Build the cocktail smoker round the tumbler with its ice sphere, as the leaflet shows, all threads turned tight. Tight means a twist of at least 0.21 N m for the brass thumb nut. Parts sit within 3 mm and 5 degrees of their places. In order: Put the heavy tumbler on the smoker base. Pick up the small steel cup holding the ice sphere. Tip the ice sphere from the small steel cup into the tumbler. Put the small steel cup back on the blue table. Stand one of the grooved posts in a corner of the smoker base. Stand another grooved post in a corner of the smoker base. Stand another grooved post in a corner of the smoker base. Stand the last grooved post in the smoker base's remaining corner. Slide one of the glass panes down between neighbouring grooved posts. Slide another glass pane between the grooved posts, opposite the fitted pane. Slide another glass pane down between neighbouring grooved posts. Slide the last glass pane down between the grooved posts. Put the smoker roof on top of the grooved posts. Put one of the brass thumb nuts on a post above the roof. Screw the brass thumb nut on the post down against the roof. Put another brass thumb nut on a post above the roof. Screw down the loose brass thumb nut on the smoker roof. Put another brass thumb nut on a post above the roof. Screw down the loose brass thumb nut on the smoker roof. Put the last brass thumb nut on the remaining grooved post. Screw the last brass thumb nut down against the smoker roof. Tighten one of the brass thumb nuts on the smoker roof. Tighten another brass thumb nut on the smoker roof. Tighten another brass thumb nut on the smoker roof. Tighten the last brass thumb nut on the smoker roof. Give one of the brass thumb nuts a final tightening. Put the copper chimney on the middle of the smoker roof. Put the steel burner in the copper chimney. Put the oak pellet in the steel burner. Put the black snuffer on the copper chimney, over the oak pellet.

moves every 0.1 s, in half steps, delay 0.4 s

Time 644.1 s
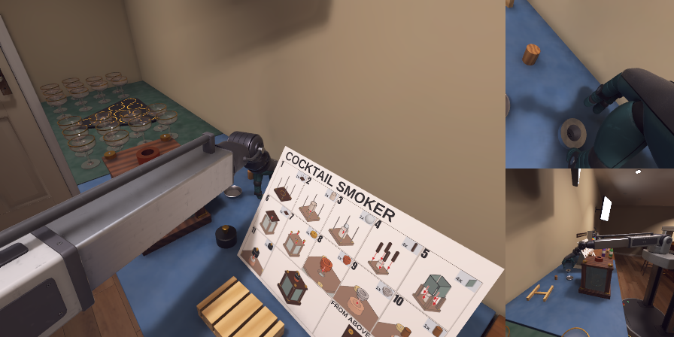C535 R509640421500600500562500579058t515511622i524585623m506584623r492531578l482532570e483586375

hold
Rt500502500i500504500m500498500
Rt500505500i500500499m500495500
hold
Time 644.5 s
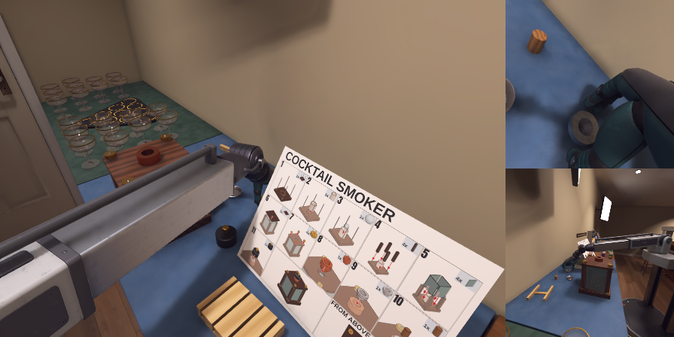C535 R509645421500600500562500579058t515511622i524585623m506584623r492531578l482532570e483590375

Ri500497500m500495500
Ri500495500m500495500
Ri500493500m500495500
Ri500495500m500495500
Rt500501500i500495500m500495500
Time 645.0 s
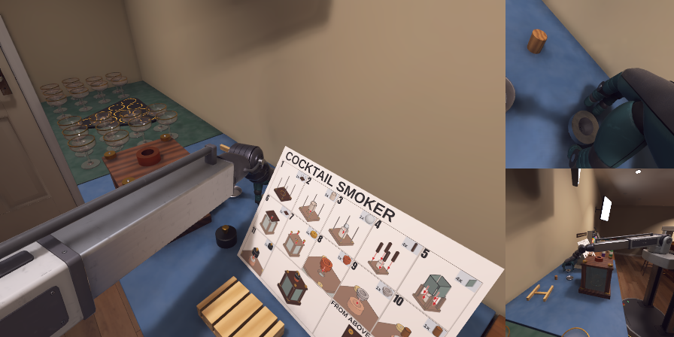C535 R509645420500600500562500579051t515516622i524585623m506579623r492531578l482532570e483590375

Rt500502500i500495500m500495500
Rt500502500i500495500m500495500
Rt500503500i500495500m500495500
Rt500501500i500495500m500499500
